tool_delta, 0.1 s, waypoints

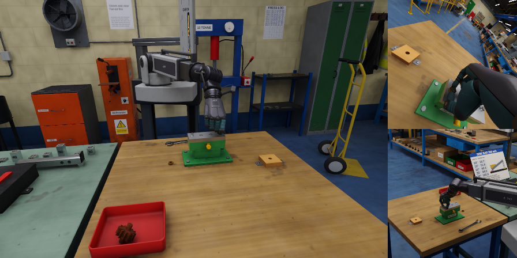R 87 301 726, 0 100 2, 6 2 -100, 0, tips 18 34 104, 19 61 104, 7 32 71, -8 28 65, -17 31 57. Base. Camera 394, -1 36 93, 100 2 0

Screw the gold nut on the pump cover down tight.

R500499500498500579500t500505497i501493497m500501499r500501498l500500500 B500500500
